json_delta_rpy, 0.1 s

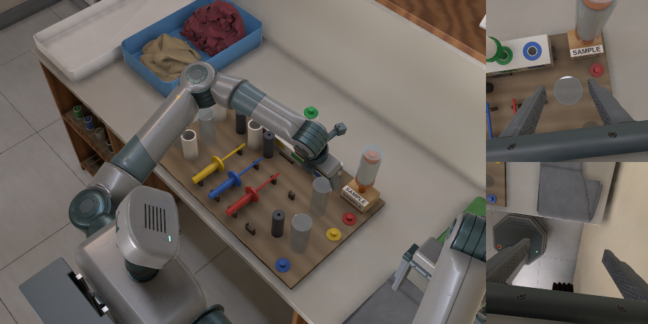R 379 -469 477, 0 0 -100, 0 -100 0, 128. L 639 -14 186, 34 0 -94, 0 -100 0, 74. Base. Camera -145 -535 1461, 41 45 -80, 74 -67 0

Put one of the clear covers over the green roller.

{"left": {"position": {"x": 0.1, "y": -0.2, "z": -5.0}}}
